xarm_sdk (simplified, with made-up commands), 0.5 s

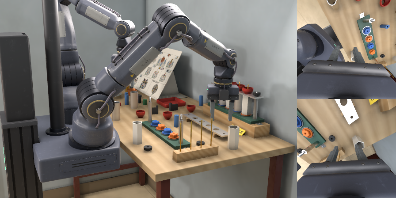R 538 -218 119, 0 0 -100, 89 -45 0, 54. L 272 88 207, 0 1 -100, 88 -48 0, 44. Base. Camera -245 -1334 549, 39 89 -26, 92 -40 0
right.set_servo_cartesian([537.6, -218.2, 119.2, -179.8, 0.0, 63.1])
right.set_gripper_position(418)
left.set_servo_cartesian([272.4, 88.4, 207.3, 180.0, -0.4, 61.3])
left.set_gripper_position(339)
base.move(0.0, 0.0, 0.0)

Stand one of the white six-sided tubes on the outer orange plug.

right.set_servo_cartesian([575.7, -251.3, 109.8, -180.2, 0.0, 63.9])
left.set_servo_cartesian([272.5, 88.3, 207.2, 180.0, -0.5, 61.3])
